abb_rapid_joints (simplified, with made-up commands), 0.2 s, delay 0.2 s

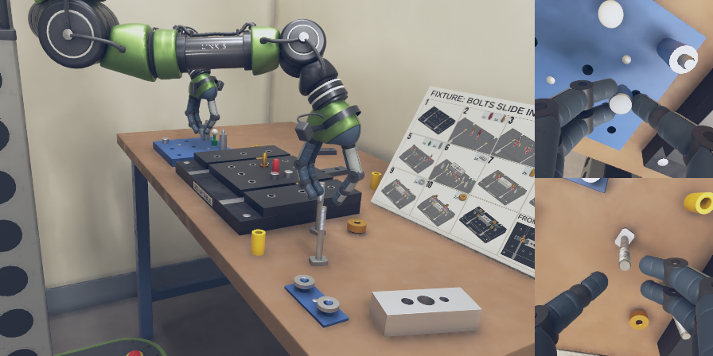R joints 26 -14 109 -27 -65 -135, 368 -413 133, 0 0 -100, -41 91 0, 26, tips 0 -22 146, 12 21 146, -12 21 146. L joints 15 -13 101 40 -82 95, 392 234 87, 0 0 -100, 41 -91 0, 11, tips 0 14 144, 12 -14 146, -12 -14 146. Torso joints 795. Base. Camera -77 -1020 413, 45 83 -33, 88 -46 5
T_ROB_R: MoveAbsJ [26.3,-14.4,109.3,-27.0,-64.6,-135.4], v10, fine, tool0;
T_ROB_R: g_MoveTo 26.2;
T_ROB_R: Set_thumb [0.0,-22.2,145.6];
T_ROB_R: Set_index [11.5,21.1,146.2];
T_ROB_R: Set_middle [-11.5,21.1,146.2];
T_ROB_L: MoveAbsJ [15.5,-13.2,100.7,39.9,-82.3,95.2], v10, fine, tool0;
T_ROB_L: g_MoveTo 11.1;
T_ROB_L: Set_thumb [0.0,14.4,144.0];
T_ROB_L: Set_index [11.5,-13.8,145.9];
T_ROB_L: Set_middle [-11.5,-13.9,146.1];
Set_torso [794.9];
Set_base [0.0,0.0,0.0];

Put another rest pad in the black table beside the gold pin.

T_ROB_R: MoveAbsJ [26.2,-14.4,109.3,-27.2,-64.6,-135.2], v10, fine, tool0;
T_ROB_R: g_MoveTo 26.7;
T_ROB_R: Set_thumb [0.0,-22.4,145.7];
T_ROB_R: Set_index [11.5,21.4,146.3];
T_ROB_R: Set_middle [-11.5,21.4,146.3];
T_ROB_L: MoveAbsJ [-5.7,-9.8,99.9,36.1,-71.0,114.1], v500, fine, tool0;
T_ROB_L: g_MoveTo 0.0;
T_ROB_L: Set_thumb [0.0,10.3,142.7];
T_ROB_L: Set_index [11.5,-9.5,144.4];
T_ROB_L: Set_middle [-11.5,-9.5,144.5];
Set_base [0.0,-0.1,0.0];
